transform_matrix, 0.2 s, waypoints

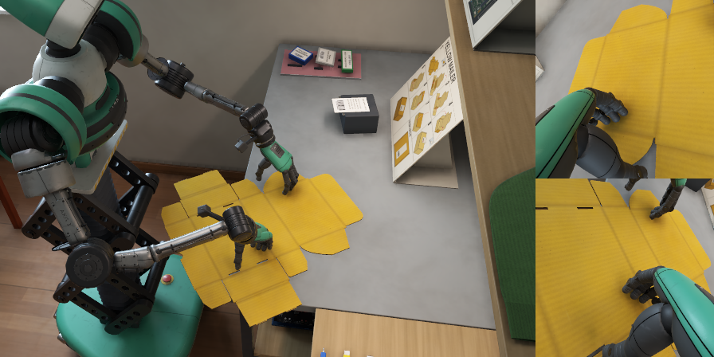R 449 -140 825, -10 -13 -99, 33 93 -15, 75, tips 15 2 125, 21 92 125, 3 92 125, -12 92 122, -28 93 108. L 480 130 824, -17 1 -98, -94 30 17, 72, tips 15 -2 125, 21 -90 126, 4 -88 125, -13 -92 122, -27 -94 107. Base. Camera 646 -1051 2000, -11 71 -70, 99 14 -1
right matrix: -0.937 0.335 -0.097 0.449 0.345 0.930 -0.128 -0.140 0.048 -0.154 -0.987 0.825; gripper: 0.075; thumb: 0.015 0.002 0.125; index: 0.021 0.092 0.125; middle: 0.003 0.092 0.125; ring: -0.012 0.092 0.122; little: -0.028 0.093 0.108
left matrix: -0.301 -0.938 -0.174 0.480 -0.953 0.304 0.009 0.130 0.045 0.169 -0.985 0.824; gripper: 0.072; thumb: 0.015 -0.002 0.125; index: 0.021 -0.090 0.126; middle: 0.004 -0.088 0.125; ring: -0.013 -0.092 0.122; little: -0.027 -0.094 0.107
base: 0.000 0.000 0.000

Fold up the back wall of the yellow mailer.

right matrix: -0.914 0.389 -0.117 0.445 0.402 0.906 -0.134 -0.134 0.054 -0.170 -0.984 0.821; gripper: 0.074; index: 0.021 0.091 0.125; middle: 0.004 0.091 0.126; ring: -0.012 0.092 0.121; little: -0.028 0.094 0.107
left matrix: -0.326 -0.928 -0.180 0.498 -0.945 0.328 0.019 0.134 0.041 0.177 -0.983 0.819; gripper: 0.075; thumb: 0.015 -0.003 0.125; index: 0.021 -0.092 0.125; middle: 0.004 -0.091 0.125; little: -0.028 -0.094 0.108
